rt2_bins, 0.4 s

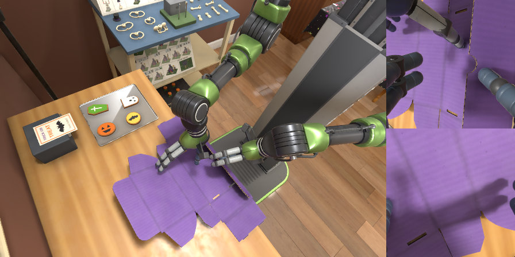R 517 -48 832, 48 15 -86, 87 -23 45, 126, tips 0 -74 146, 12 74 147, -12 74 147. L 407 16 861, 66 -41 -63, -70 -2 -71, 60, tips 0 39 145, 12 -38 146, -12 -38 146. Base. Camera 680 145 1486, -36 -37 -86, -82 56 11

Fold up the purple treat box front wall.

0 128 128 128 128 128 128 0 128 128 128 128 128 128 128 128 128 123 128 130 128 122 128 148 128 127 129 128 128 128 128 128 128 128 128 128
